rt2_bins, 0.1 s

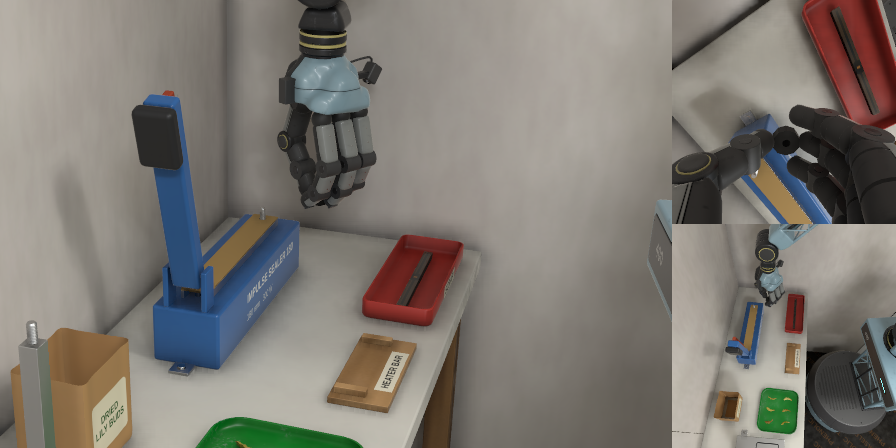R 564 -310 946, 0 0 -100, -73 69 0, 24, tips 0 -22 175, 30 14 176, 0 25 179, -30 15 177. Base. Camera 430 1016 1428, 8 -92 -37, -99 -10 3

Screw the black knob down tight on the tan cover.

0 137 132 132 129 128 142 239 128 128 128 128 128 128 128 128 128 128 128 128 128 128 128
